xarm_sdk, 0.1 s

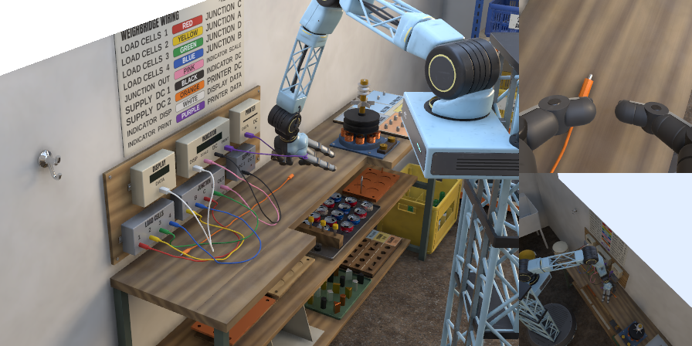R 430 -617 876, -17 -53 -83, -98 19 8, 17, tips 0 -21 158, 30 124 157, 0 19 160, -30 135 146. Base. Camera 536 1766 2041, 1 -89 -45, -100 -1 1
arm.set_servo_cartesian([429.7, -617.4, 875.5, 174.3, -33.8, -98.0])
arm.set_gripper_position(96)
arm.move_thumb(0.0, -21.2, 158.2)
arm.move_index(30.3, 124.5, 156.7)
arm.move_middle(0.0, 19.3, 160.5)
arm.move_ring(-30.3, 135.2, 145.7)
base.move(0.0, 0.0, 0.0)

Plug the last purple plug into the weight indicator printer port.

arm.set_servo_cartesian([436.1, -628.4, 844.9, 173.4, -32.9, -98.4])
arm.set_gripper_position(98)
arm.move_thumb(0.0, -21.5, 158.3)
arm.move_index(30.3, 124.3, 157.4)
arm.move_middle(0.0, 19.5, 160.4)
arm.move_ring(-30.3, 136.6, 141.8)
base.move(0.1, 0.0, 0.1)
